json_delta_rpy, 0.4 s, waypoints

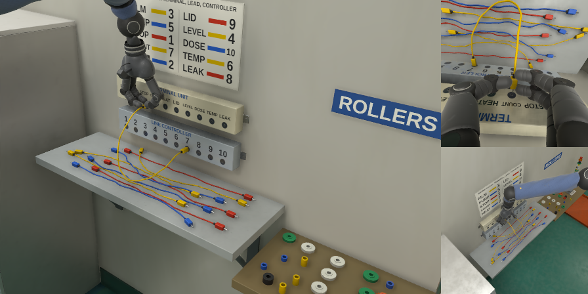R 928 -58 215, 17 4 -98, -20 98 0, 4, tips 0 -16 159, 15 9 161, -15 13 160. Base. Camera 162 -1105 697, 66 61 -43, 70 -72 5

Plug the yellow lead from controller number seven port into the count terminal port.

{"arm": {"position": {"x": 10.1, "y": 1.6, "z": -1.1}, "rotation": {"roll": 0.2, "pitch": -0.7, "yaw": 0.0}, "grip": 0.00, "thumb": {"thumb_x": 0.0, "thumb_y": 13.9, "thumb_z": -8.5}, "index": {"index_x": 0.0, "index_y": -11.8, "index_z": -6.4}, "middle": {"middle_x": 0.0, "middle_y": -10.0, "middle_z": -5.2}}}
